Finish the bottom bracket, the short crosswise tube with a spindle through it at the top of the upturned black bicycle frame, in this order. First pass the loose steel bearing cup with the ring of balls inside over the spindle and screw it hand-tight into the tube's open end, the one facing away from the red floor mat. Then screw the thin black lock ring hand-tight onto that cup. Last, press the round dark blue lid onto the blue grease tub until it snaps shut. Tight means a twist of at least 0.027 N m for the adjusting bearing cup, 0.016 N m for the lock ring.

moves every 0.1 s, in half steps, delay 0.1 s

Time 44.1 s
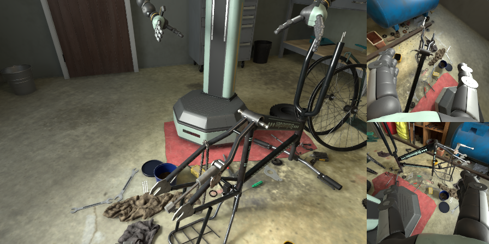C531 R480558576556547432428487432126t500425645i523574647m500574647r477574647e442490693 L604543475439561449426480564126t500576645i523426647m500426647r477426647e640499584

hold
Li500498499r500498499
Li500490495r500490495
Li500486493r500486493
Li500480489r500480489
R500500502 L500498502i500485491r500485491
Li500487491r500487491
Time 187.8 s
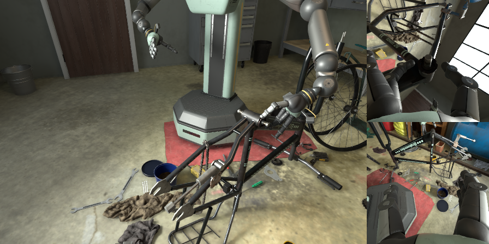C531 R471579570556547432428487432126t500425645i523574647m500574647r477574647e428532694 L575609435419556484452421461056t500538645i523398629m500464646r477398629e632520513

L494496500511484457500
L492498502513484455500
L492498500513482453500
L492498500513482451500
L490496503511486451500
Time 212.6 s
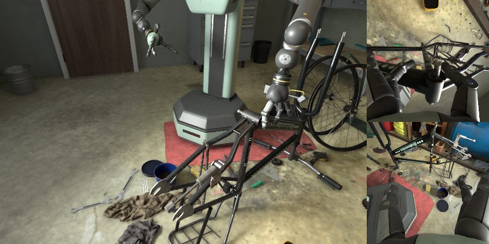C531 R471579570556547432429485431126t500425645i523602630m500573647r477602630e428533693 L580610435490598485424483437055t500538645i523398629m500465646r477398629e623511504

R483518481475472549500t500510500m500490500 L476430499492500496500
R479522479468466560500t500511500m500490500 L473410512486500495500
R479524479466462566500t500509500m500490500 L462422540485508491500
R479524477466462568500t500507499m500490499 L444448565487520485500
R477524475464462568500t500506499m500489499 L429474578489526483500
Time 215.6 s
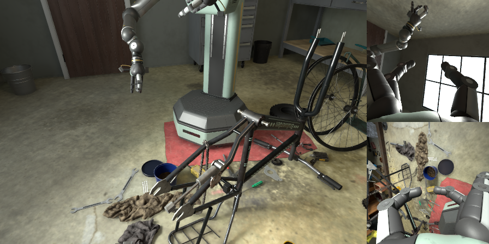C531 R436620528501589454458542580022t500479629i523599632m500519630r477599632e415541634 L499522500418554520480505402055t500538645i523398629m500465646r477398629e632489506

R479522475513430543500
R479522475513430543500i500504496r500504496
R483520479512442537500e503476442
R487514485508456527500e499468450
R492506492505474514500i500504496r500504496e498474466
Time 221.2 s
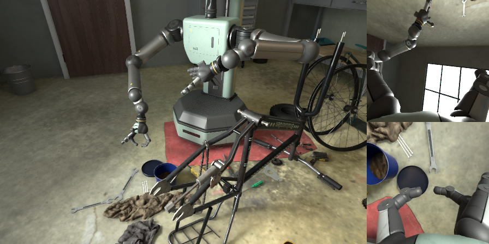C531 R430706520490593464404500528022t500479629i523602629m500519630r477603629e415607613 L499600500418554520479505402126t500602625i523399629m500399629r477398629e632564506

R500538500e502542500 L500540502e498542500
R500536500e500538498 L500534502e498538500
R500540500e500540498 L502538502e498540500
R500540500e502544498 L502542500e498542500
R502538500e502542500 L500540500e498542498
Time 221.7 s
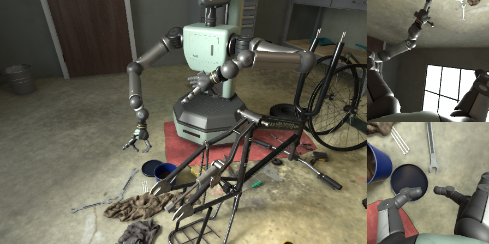C531 R430718520490593464404500528022t500479629i523602629m500519630r477603629e415620613 L499612500418554520479505402126t500602625i523399629m500399629r477398629e632577506

R500536502e500538500 L500536502e498538498
R500534502e498538500 L500532502e498538498
R500526500e496536500 L500524502e498536498
R500518500e498528500 L500520502e498528498
R498512500e502516498 L500512502e498516498
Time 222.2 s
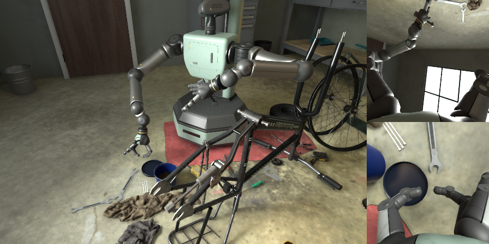C531 R430726520490593464404500528022t500479629i523602629m500519630r477603629e414630613 L499621500418554520480505402126t500602625i523399629m500399629r477398629e632587506

R500506500 L500506500
hold
hold
hold
R502518498e505502488
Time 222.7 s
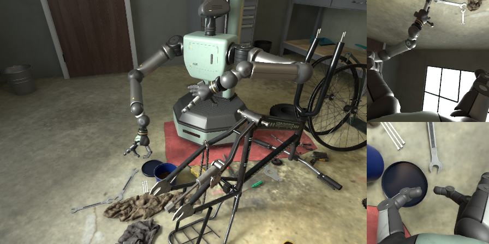C531 R430727520490593464404500528022t500479629i523602629m500519630r477603629e415630613 L499621500418554520479505402126t500602625i523399629m500399629r477398629e632588506

R502538496500500502500e509500479
R502552496e514500471
R502554496e516500467 L500498502
R502544498e516502475
R500532498e513504483
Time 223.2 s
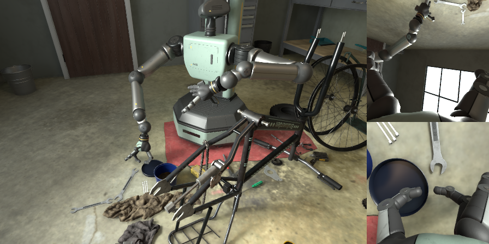C531 R430739519489593464404500528022t500479629i523602629m500519630r477603629e417630607 L499621500418554520480505402126t500602625i523399629m500399629r477398629e632588506

R500524500e511504487
R502522500e511504489
R500512500e506502492
hold
hold
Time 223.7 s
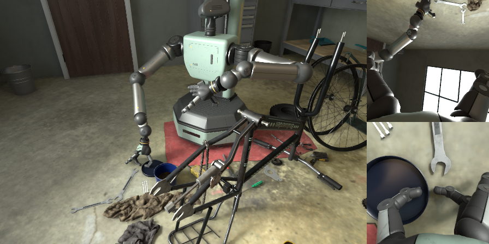C531 R430744519489593464404499528022t500479629i523602629m500519630r477603629e420631603 L499621500418554520480505402126t500602625i523399629m500399629r477398629e632588506

hold
R500504502
R500506502e504498494
R500506502r500499501e502498494
R500506502e502502496
Re502504500
Rt500499502
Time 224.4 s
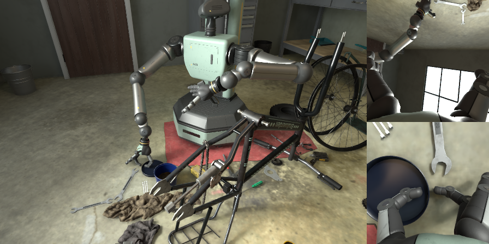C531 R431744519489593464404499529021t500480628i523602629m500519630r477604628e420630602 L499621500418554520480505402126t500602625i523399629m500399629r477398629e632588506

Rt500500502m500498500
R500502504t500503501m500495500
Rt500504501e500496496
R498502502m500495500r500499501
Rt500503501m500495500
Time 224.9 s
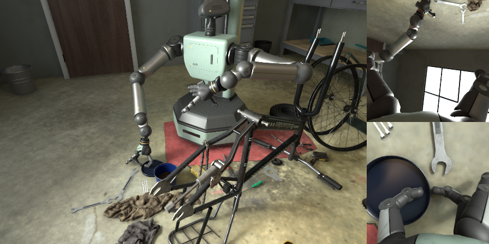C531 R431744519489593464404499528014t500483628i523602629m500515631r477604628e420630602 L499621500418554520480505402126t500602625i523399629m500399629r477398629e632588506

Rt500503501m500495500
Rm500495500
Rt500503501m500500499
Rt500503500m500501499
Rt500504500
hold
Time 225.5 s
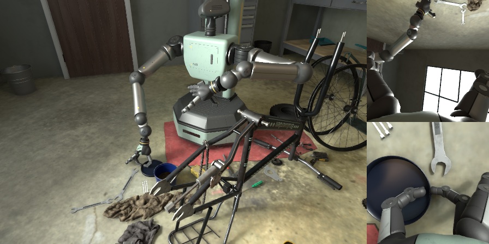C531 R430744519489593464404499529007t500488628i523602629m500512631r477604628e420629602 L499621500418554520479505402126t500602625i523399629m500399629r477398629e632588506

Rt500503501
Rt500503501
Rt500503501
Rt500503501
Rt500499500m500497499r500499501
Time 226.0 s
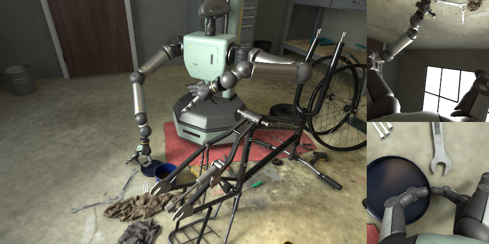C531 R430744519489593464404499529002t500493628i523602629m500512630r477604628e420629602 L499621500418554520480505402126t500602625i523399629m500399629r477398629e632588506

Rt500502498i500496503m500491496r500496503
Rt500505496i500494505m500486493r500493506
Rt500506496i500494505m500487493r500494505
R502500502t500507496i500494505r500494505
Ri500494505r500494505
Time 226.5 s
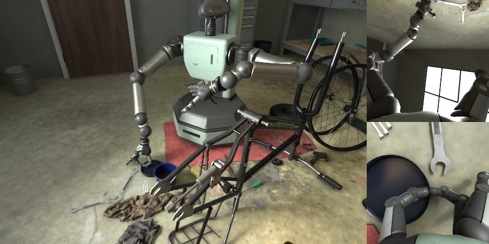C531 R430744519488593465404499528000t500493628i523596635m500509629r477602629e420629601 L499621500418554520480505402126t500602625i523399629m500399629r477398629e632588506

Rt500508495i500493505
Ri500493504m500488493r500494505
hold
R502500500i500495503
R502492500i500493504e496492500
R502484500e492484498
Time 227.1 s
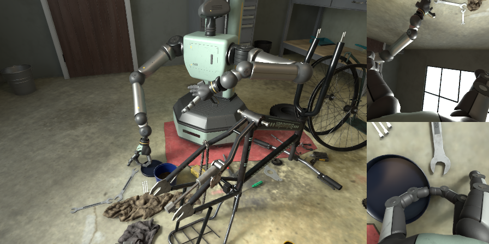C531 R430744519488593465404499528000t500493628i523586641m500509630r477602630e420629601 L499621500418554520480505402126t500602625i523399629m500399629r477398629e632588506

R500478500498500498500r500494505e490480497
R498476502t500505497i500497501m500492496r500494505e488478499
R496466506t500503498m500496498r500493505
R493458510i500498501r500493505
R491456510i500498501r500494504
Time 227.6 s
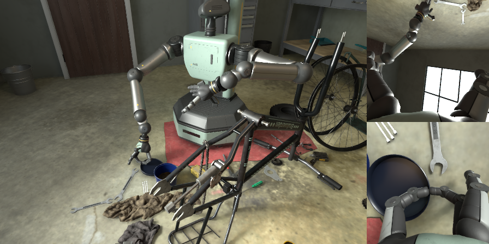C531 R430737520489593464404500528000t500493628i523579644m500509630r477592638e415622603 L499621500418554520480505402126t500602625i523399629m500399629r477398629e632588506

R494462508r500494503
R496476504
hold
Rm500495498r500495503
Rr500494503
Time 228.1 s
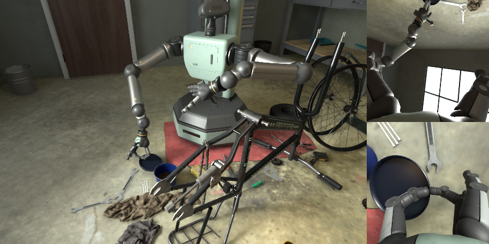C531 R429731522489593464404500528000t500493628i523578645m500509630r477584642e413619605 L499621500418554520480505402126t500602625i523399629m500399629r477398629e632588506

R500494502
R498476504
R494450506
R498424506498500492500
R506408506497500484500
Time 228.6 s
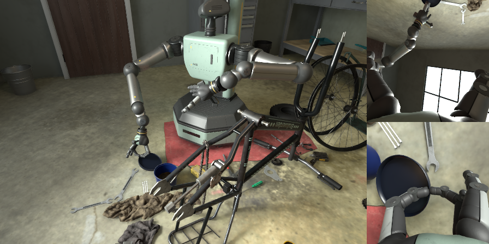C531 R428724523490593464404500528000t500493628i523578645m500509631r477579645e409613608 L499621500418554520479505402126t500602625i523399629m500399629r477398629e632588506

R518410499494500472500t500504498m500494497r500499500
R528424494490500463500t500505496m500493496
R533440490491500457500t500506495m500492496
R537452488491500457500t500507494m500491495
R537460488489500457500t500508494m500490495
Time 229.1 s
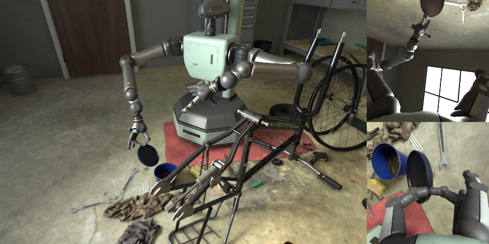C531 R435703521518589458409531527000t500493629i523578645m500508630r477578645e403608619 L499621500418554520479505402126t500602625i523399629m500399629r477398629e632588506

R537458488489500457500t500507495m500491496
R537458488489500457500m500493497
R539460488489500457500t500506495i500499500m500495498
R539462488489500457500t500505496m500497499
R539460486489500457500
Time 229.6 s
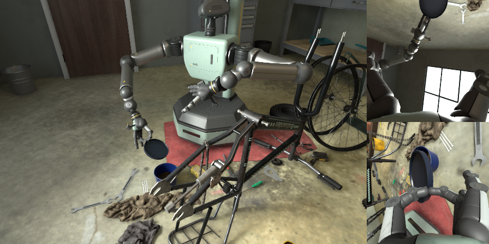C531 R446692518550570449429567523000t500493629i523577645m500508629r477578645e403612625 L499621500418554520480505402126t500602625i523399629m500399629r477398629e632588506

R537462488489500457500m500497500
R539462488489500457500i500501500
R539462488489500457500
R539462486491500457500
R541462486489500457500m500498500
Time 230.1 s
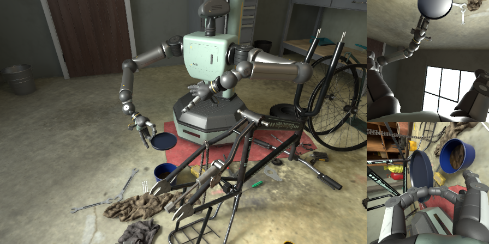C531 R456682515570544444457589516000t500493629i523578645m500508629r477578645e404618627 L499621500418554520480505402126t500602625i523399629m500399629r477398629e632588506

R541462488488500459500
R541462488488500459500t500506495m500496499
R543462487489500457500t500505496m500498500
R541464486489500457500
R543462487489500457500
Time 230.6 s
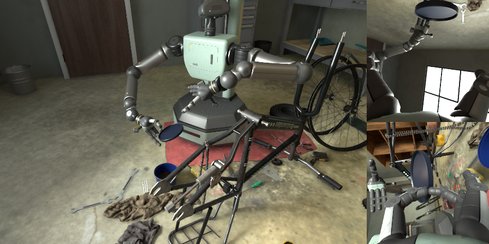C531 R469670510581504442499600506000t500493629i523578645m500508629r477578645e412634627 L499621500418554520480505402126t500602625i523399629m500399629r477398629e632588506

R543462487491500457500
R543462489491500457500t500505495
R543462487489502457500
R543464487488502459500
R539468488490500463500
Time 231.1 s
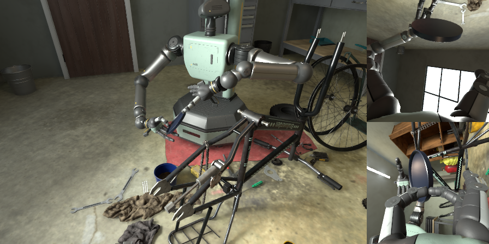C531 R480658507575466444538592496000t500493629i523578645m500508629r477578645e426650624 L499621500418554520480505402126t500602625i523399629m500399629r477398629e632588506

R531474492494500472500
R516484497497500484500
R506494500498500494500
R500498500
hold
